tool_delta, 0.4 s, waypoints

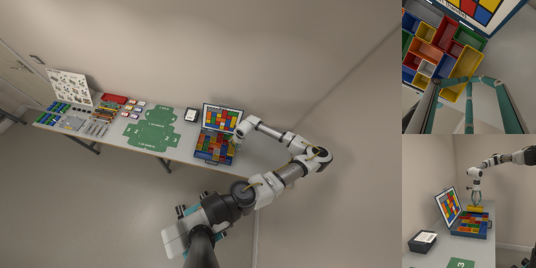R 257 1014 464, 4 100 8, 97 -2 -25, 0, tips 0 -7 199, 4 3 199, -4 3 199. Base. Head -25 60. Camera 1979, 0 87 49, 100 1 0

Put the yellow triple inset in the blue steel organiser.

R499499504500500500516t500518493i484485491m515485491 B500500500
